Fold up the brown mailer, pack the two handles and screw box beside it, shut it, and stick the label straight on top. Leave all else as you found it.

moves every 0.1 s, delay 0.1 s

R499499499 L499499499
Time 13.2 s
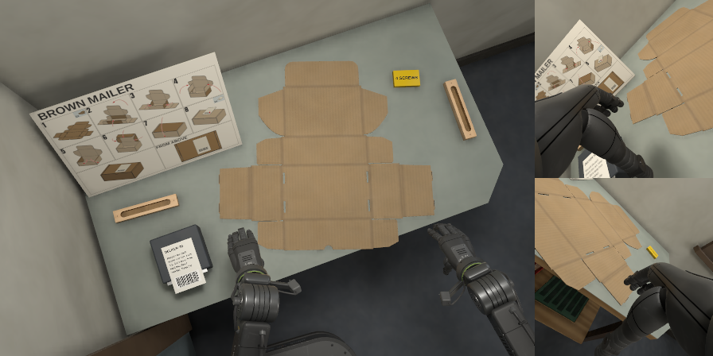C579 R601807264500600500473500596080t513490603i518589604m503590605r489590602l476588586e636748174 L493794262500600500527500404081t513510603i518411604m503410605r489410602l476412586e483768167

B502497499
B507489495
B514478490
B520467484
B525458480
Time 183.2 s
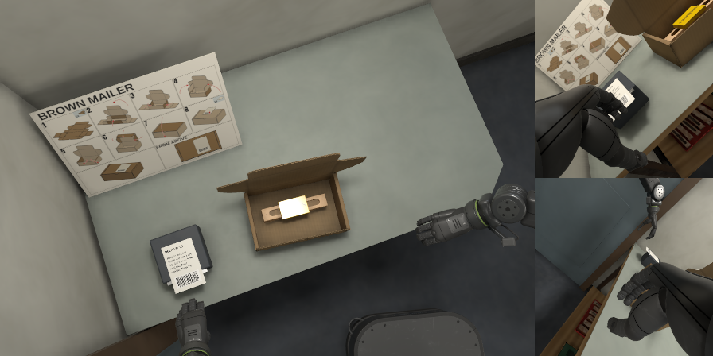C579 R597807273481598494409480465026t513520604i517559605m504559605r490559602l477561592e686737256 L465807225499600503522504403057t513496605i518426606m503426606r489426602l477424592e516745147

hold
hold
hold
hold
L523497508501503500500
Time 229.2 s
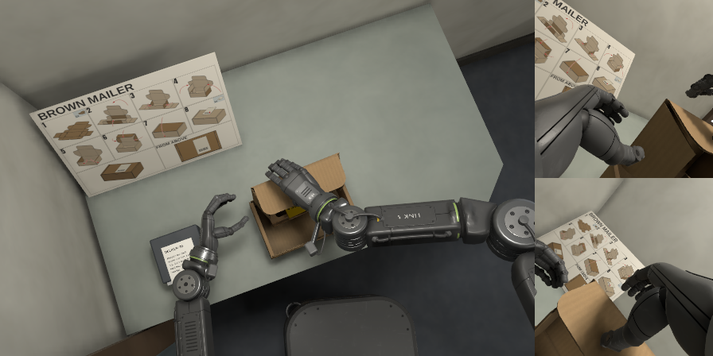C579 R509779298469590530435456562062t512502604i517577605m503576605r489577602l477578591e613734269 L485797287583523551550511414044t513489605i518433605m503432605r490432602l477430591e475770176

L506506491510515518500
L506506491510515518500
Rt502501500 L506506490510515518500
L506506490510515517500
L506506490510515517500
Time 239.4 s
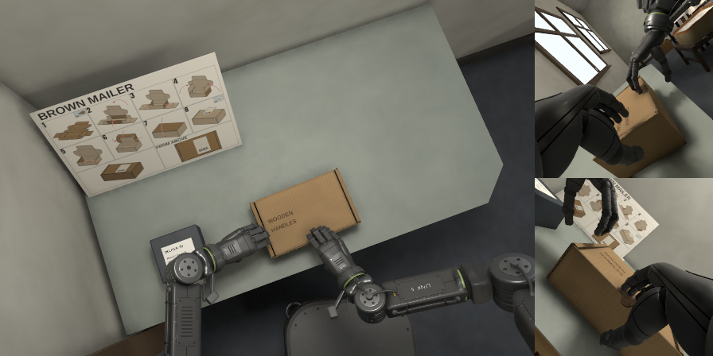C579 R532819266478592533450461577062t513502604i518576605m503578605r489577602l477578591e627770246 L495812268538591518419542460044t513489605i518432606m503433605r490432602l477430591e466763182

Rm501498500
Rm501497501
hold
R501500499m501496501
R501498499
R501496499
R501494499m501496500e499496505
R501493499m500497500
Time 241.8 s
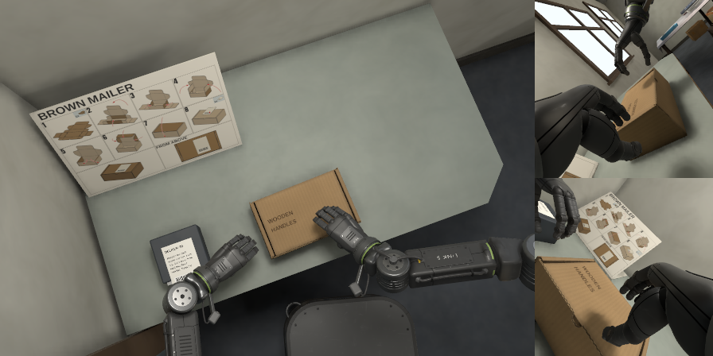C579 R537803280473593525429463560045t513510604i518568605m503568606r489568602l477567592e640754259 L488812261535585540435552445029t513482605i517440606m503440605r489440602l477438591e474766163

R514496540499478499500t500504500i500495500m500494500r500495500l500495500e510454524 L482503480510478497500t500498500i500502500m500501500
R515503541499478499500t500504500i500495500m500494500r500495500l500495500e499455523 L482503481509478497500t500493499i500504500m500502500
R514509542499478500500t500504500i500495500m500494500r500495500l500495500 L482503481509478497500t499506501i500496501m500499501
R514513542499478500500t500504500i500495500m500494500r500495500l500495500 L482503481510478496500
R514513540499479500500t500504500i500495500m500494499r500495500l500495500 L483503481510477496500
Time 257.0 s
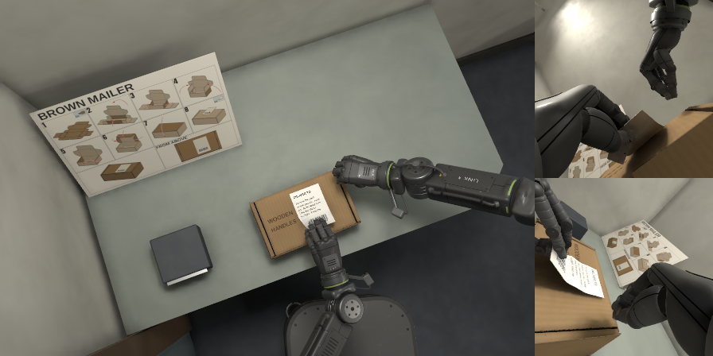C579 R545807306467594507408466521000t511533604i518540605m503541605r489543602l477544592e633730271 L533809280473550582516587453000t512466603i517458605m504459606r490462601l477460592e509785172

hold
hold
hold
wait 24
Lt501488495
hold
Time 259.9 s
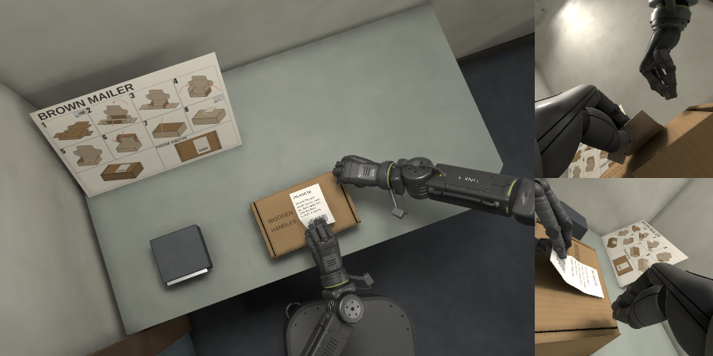C579 R545807306467594507408466521000t511533604i518540605m503541605r489543602l477544592e633730271 L533809280473550582516587452000t512466603i517458605m504459606r490462601l477460592e509785172

hold
hold
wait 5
R483500491
R466502484
R453503478
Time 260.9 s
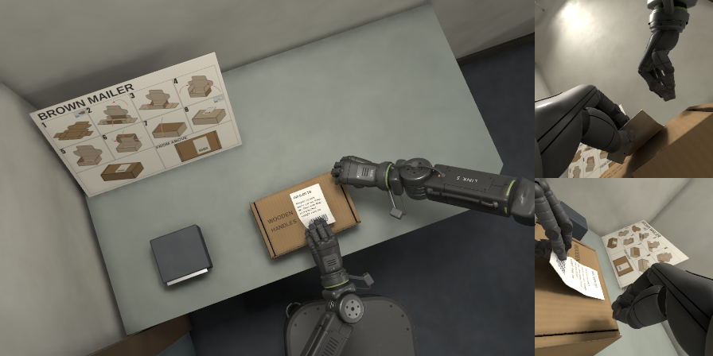C579 R542807305467594507408466521000t511533604i518540605m503541605r489542602l477544592e633730271 L533809280473550582516587452000t513466603i517458605m504459606r490462601l477460592e509785172

R453505478
R463508483
R476512488
R488514494
R496515497
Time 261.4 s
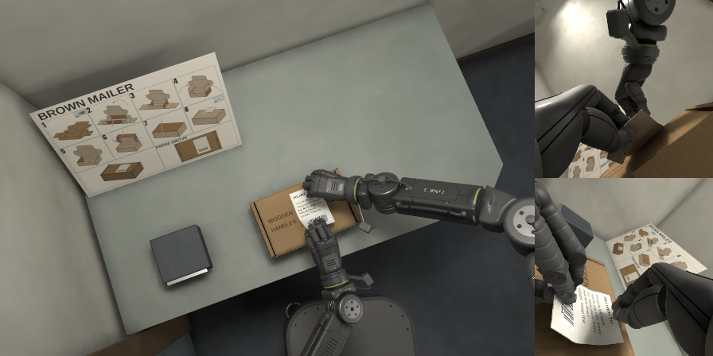C579 R526811298467594507408466521000t511533604i518540605m503541605r489542602l477544592e620736269 L533809280473550582516587452000t513466603i517458605m504459606r490462601l477460592e509785172

R500515499
R501513498 Lt500491497i500507497m500504498
R500508499 Lt500497499i500502499m500502499
Rt502514494i499494497m501496498 Lt500501500i500499500m500499500r500499500l500499500
Rt504525486i498487493m501493496 Li500498500r500498500l500498500
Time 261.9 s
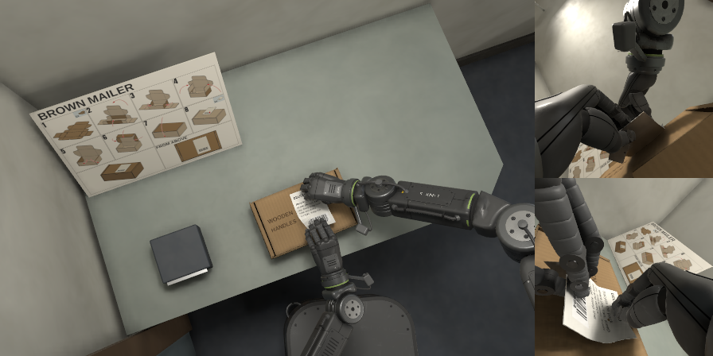C579 R526814297466594507408466521000t511536604i518541605m503542605r489542602l477544592e619739268 L533809280473550582516587453000t512468604i517458605m503458606r490462601l477460592e509785172

Rt505529482i498484491m501491495 Lt500501500i500498500m500498500r500497500l500497500
R500504499i498484491 Lt500502500i500497500m500497500r500497500l500497500
Lt500506500i499492500m500493500r500493500l500493500
Lt500509500i500492500m500491499r500490501l499491500
Rt506526484 Lt500509500r500490501
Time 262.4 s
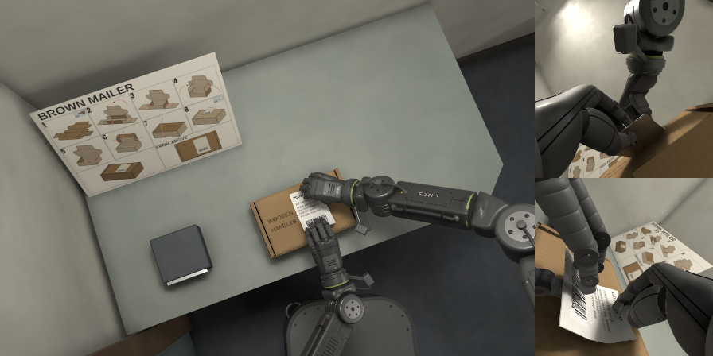C579 R526815298467594508408466521000t511540602i517540604m504541604r489542602l477544592e619740268 L533809280473550582516587453007t512472604i517452605m503452606r490456601l477454592e509785172

Lt500508500m500496500l500494500
Rt506526484i498483491 Ll500495500
Rt506526484 L500499498i500499500l500497500
Rt505523486i499486493m500492497 L501499496t500501501
Rt503515492i499491496m499495498 L501499495t500499501r500499500
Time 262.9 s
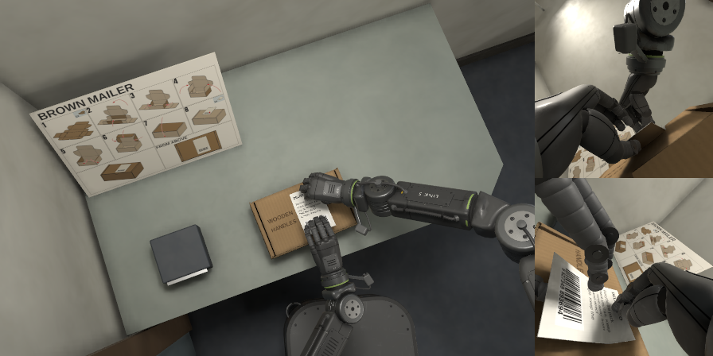C579 R526815298466594508408466521000t511541602i518539604m504541604r489542602l477544592e619740268 L533809280473550582516587453021t513481604i517448605m503447605r490448602l477445592e509785172

Rt502507497i501496499m499498500 L502500494t500498501
Rt501498500i501501500m499500501 L502500494t499497500
Rt500496501i499502501m500501502 L503499493t499497500
Rt500497500 L504499492t499497499
Rt501510495i498493498m500498500 L504499491t500497499
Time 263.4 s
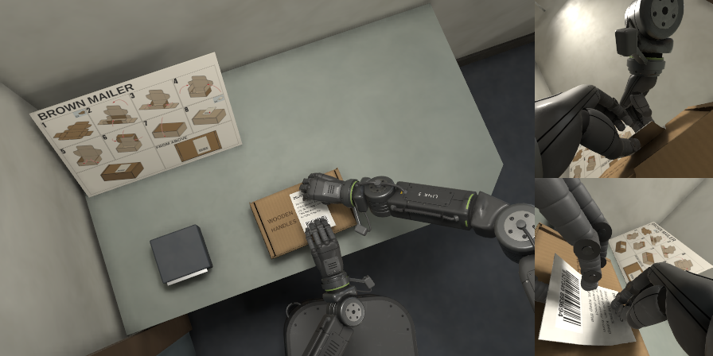C579 R526815297466594508408466521000t511539602i520542605m503541604r489542602l477544592e619740268 L534809278473550582516587453019t512478605i517447605m503447605r490447602l477445592e509784171

Rt503522488i497486494m501494498 L505500486t500497499
Rt505527484i497484491m501492496 L507500480t500497500
Ri498484492 L510500475e497496485
Ri500485492 L510500474
Rt507524485i499485491 L508500481
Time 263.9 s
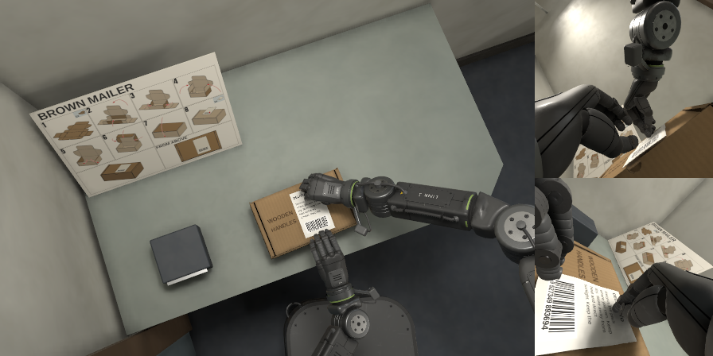C579 R526815297466594508408466521000t510542601i517539604m502541604r489542602l477544592e619740268 L536809271473550582516587452015t513474604i517447605m503447605r490447602l477445592e509783166

hold
Ri499485492
Rt504516491i499490496m502494498
Rt503506496i500495498m502496499
Rt501498500i501498499m502498500
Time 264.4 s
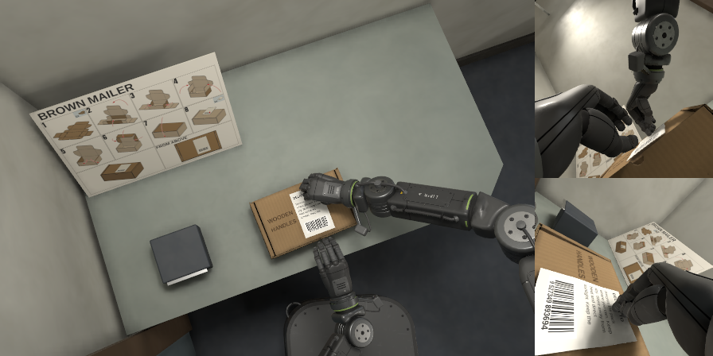C579 R526815297466594508408466521000t511545600i517539604m502541604r489542602l477544592e618740268 L538809267473550582516587453014t513474604i517447605m503447605r490447602l477445592e509783164

Rt500493503i501501501m501499501
Rt499495502i500501501
Ri501501501m500500501 L499500500
Rt499495501
Rt498495501
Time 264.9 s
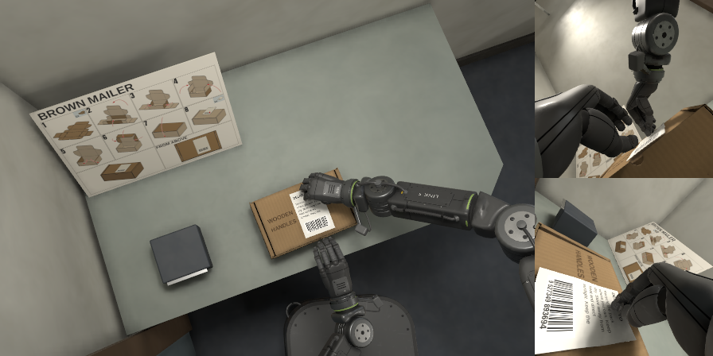C579 R526815297466594508408466521000t512542601i520540605m503541605r489542602l477544592e619740268 L538809268473550582516587453014t513474604i517447605m503447605r490447602l477445592e509783164

hold
Ri501502501
hold
Rt497495501
R501501499499503499500 L492495493499500500500t500506500i500494500m500494500r500494500l500494500
R501497498499508498500t497495501 L476488483498499500500
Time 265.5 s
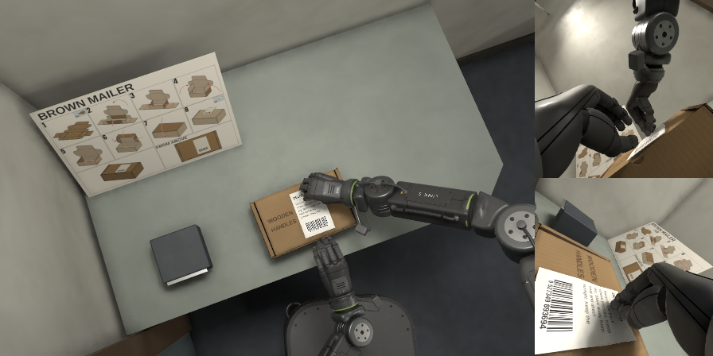C579 R526815297467594508409466521000t512542600i521540605m503541604r489542602l477544592e619740268 L537809267473550582516587452017t513475604i517446605m503446605r490445602l477444592e509782164

R501493498499512496500i501502501 L461482473497498499500l500495500
R500489497499515496500 L452478467497497499500
R502487493499513496500 L451477465497497499500
R505491486 L451476465497497499500
R508495480t496495501 L451476466497497499500e458460472
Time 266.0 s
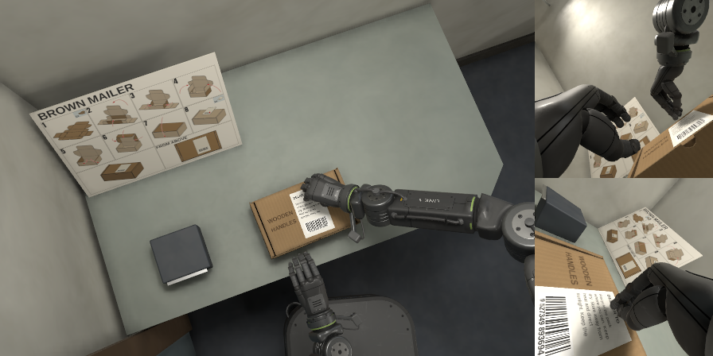C579 R526812296473596511412470536000t512541600i521541605m503540605r489542602l477544592e622740268 L521802256472554579518584449026t513480604i517441605m503441605r490441602l477439592e498775152

R510499477 L450476466497497499500
R508502480i501502501 L459480472498497500500
R505506486 L474488482
R503509493
R502511496m500501500
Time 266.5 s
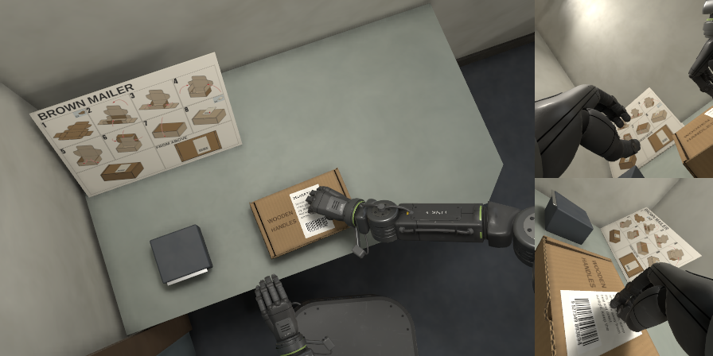C579 R529812289474596512412471538000t512540599i522542606m503540605r489542602l477544592e628743267 L505794245471558576521582446026t513480604i517441605m503441605r490441602l477439592e483758142

R502505498t496496501 L500499499500499500500
R502494497
R505488488
R510489474i500499500e518501498
R512496469e520508494
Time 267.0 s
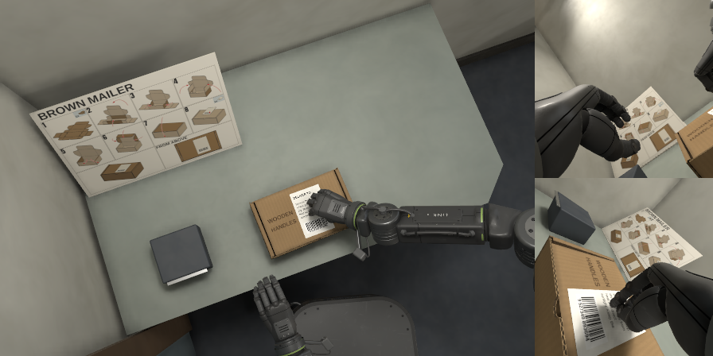C579 R530812287474596512412471538000t512540599i522543606m503540604r489542602l477544592e629744266 L504794245470558576521582446026t513480604i517441605m503441605r490441602l477439592e482758142

R510504476e514510493
R506509487e506510494
R503511495i499500500e501509495
R501510498e499507497
Ri499499500e499504498
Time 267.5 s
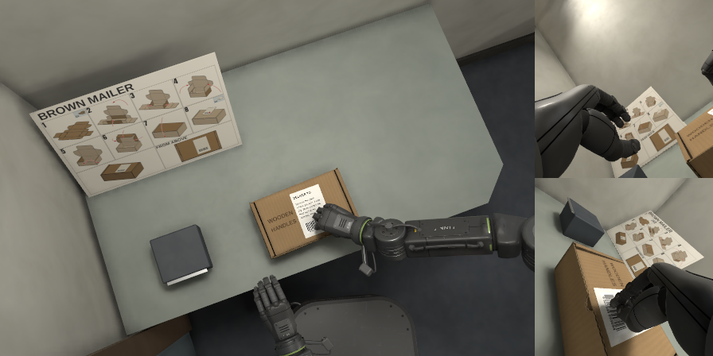C579 R533815280473596512412471538000t512540599i521542606m503540604r489542602l477544592e634749263 L504794245470558576521582446026t513480604i517441605m503441605r490441602l477439592e482758142

R501495498
R501479498
R501473499
R501479500
hold
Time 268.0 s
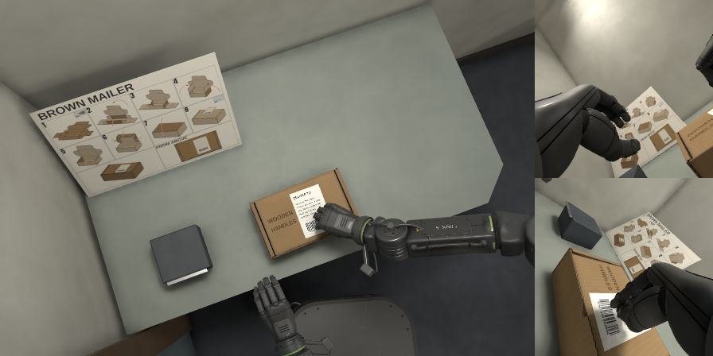C579 R533810279473596512412471538000t512540599i521542606m503540604r489542602l477544592e634746265 L504794245470558576521582447026t513480604i517441605m503441605r490441602l477439592e482758142

hold
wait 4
R500500499 L502499498
hold
hold
hold
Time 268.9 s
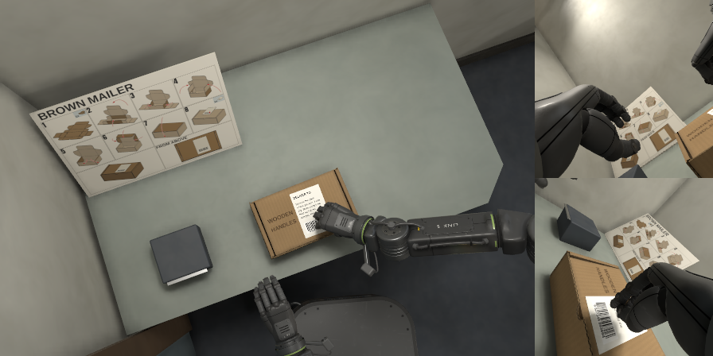C579 R533808280473596512412471538000t512540599i521542606m503540604r489542602l477544592e635744266 L504794245470558576521582446026t513480604i517441605m503441605r490441602l477439592e483758142

Ri499498499
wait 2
R518491502500501501500t496495502i500501501m500503501r500501500l499502500
R535484505500502501500t495488503i500506502m500508501r500507501l498508501e535487499
R549478507501503502500t495480503i500514502m500513501r500511500l499511500e548482497
R553476507501503502500t496479502i499515501m500514501r500514500l500512500
R554476507501503502500t500488501i499512500m500512500
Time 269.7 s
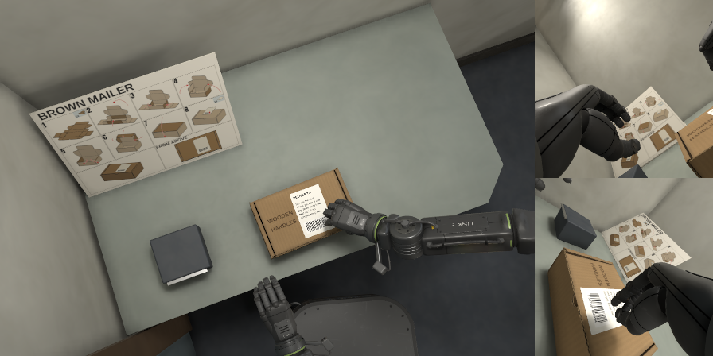C579 R541804281473595512413470539005t509530602i521548607m503547605r489549603l476551592e643742265 L504794245470558576521582446026t513480604i517441605m503441605r490441602l477439592e483758142

R553476507501503502500i499507498r500506500l501507500
R553476507501503502500t502499501i499503498
R553476507500503501500t502500501
R554476508500503501500t502501501i499500500
R551477507500503501500i499500500
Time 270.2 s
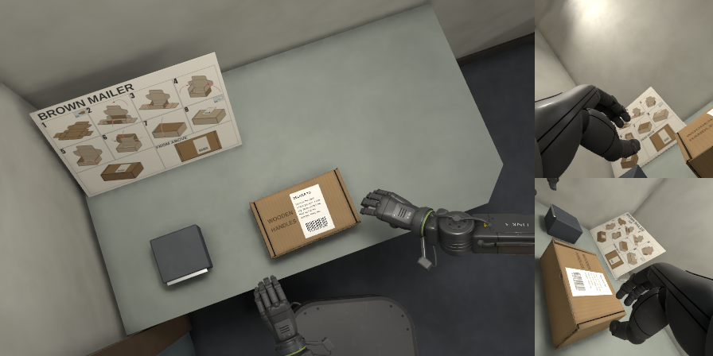C579 R563795285471594515416467543028t510518603i519559606m503559605r489559602l477561592e665733260 L505794245470558576521582447026t513480604i517441605m503441605r490441602l477439592e483758142

R536483505t501501500
R519490502t501501500
hold
R501499499500500500500t501500501
R500500499t501500501i499500500
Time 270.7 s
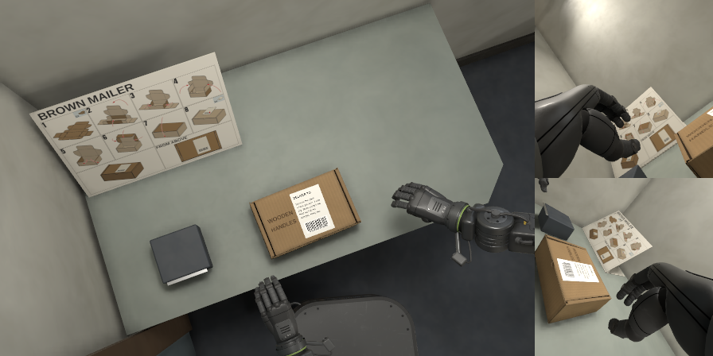C579 R577788287470594516417466545026t511520604i518559606m503559605r489559602l477561592e676726254 L505794245470558576521582447026t513480604i517441605m503441605r490441602l477439592e483758142

hold
hold
hold
hold
hold
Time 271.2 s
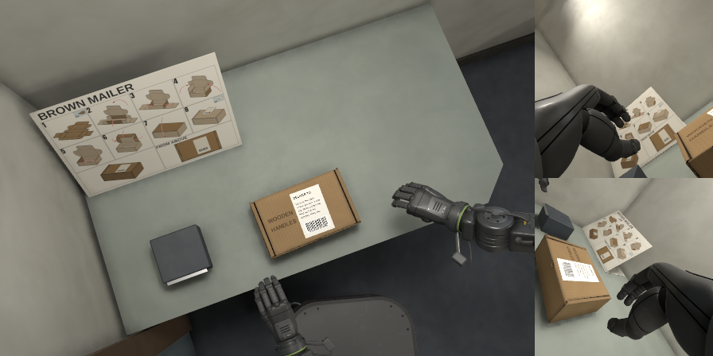C579 R577789287470594516417466545027t512519605i517559606m503559605r489559602l477561592e676726254 L505794245470558576521582446026t513480604i517441605m503441605r490441602l477439592e483758142

hold
hold
hold
hold
hold
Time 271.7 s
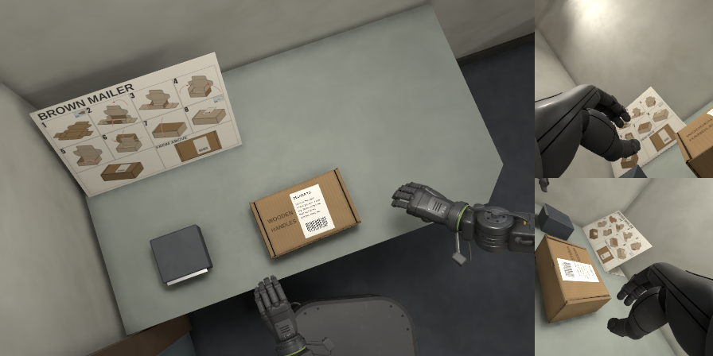C579 R577789287470594516417466545027t512519605i517559606m503559605r489559602l477561592e676726254 L505794245470558576521582446026t513480604i517441605m503441605r490441602l477439592e483758142

done
